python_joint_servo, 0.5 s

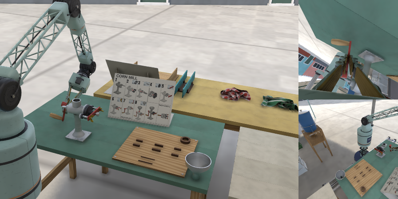R joints -2 60 98 2 77 -21, 551 30 103, -82 1 -57, 20 -93 -30, 8. Torso joints 219. Base. Camera -891 -976 1010, 86 28 -43, 33 -94 5
arm.servo_j([-0.033, 1.054, 1.716, 0.040, 1.338, -0.361])
arm.gripper.move(0.008)
torso.move(0.219)
base.move(0.000, 0.000, 0.000)

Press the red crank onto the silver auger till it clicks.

arm.servo_j([-0.023, 1.109, 1.760, 0.030, 1.452, -0.001])
arm.gripper.move(0.000)
